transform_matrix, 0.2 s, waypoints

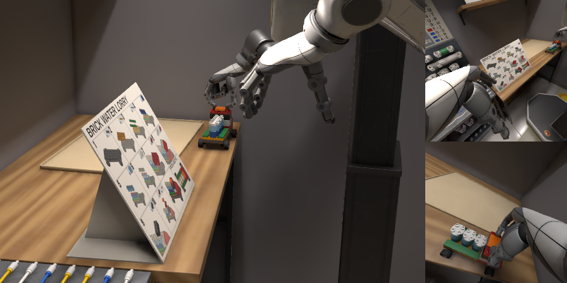R 366 -392 107, 0 15 -99, 100 -1 0, 15, tips 16 28 122, 18 71 123, 7 48 68, -11 46 60. L 30 500 345, -7 -33 -94, -98 19 0, 104, tips 9 10 133, 25 -112 135, 6 -113 135, -11 -113 131. Base. Camera -87 1430 578, 24 -92 -30, -97 -26 2
right matrix: 0.010 1.000 0.004 0.366 0.989 -0.011 0.148 -0.392 0.148 0.003 -0.989 0.107; gripper: 0.015; thumb: 0.016 0.028 0.122; index: 0.018 0.071 0.123; middle: 0.007 0.048 0.068; ring: -0.011 0.046 0.060
left matrix: -0.181 -0.981 -0.068 0.030 -0.923 0.193 -0.333 0.500 0.340 0.003 -0.940 0.345; gripper: 0.104; thumb: 0.009 0.010 0.133; index: 0.025 -0.112 0.135; middle: 0.006 -0.113 0.135; ring: -0.011 -0.113 0.131
base: 0.000 0.000 0.000

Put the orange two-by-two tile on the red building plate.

right matrix: 0.010 1.000 0.005 0.366 0.989 -0.010 0.148 -0.391 0.148 0.003 -0.989 0.114; gripper: 0.019; thumb: 0.015 0.024 0.122; index: 0.017 0.076 0.123; middle: 0.007 0.047 0.073; ring: -0.011 0.044 0.064
left matrix: -0.181 -0.981 -0.069 0.030 -0.923 0.193 -0.333 0.500 0.340 0.003 -0.940 0.345
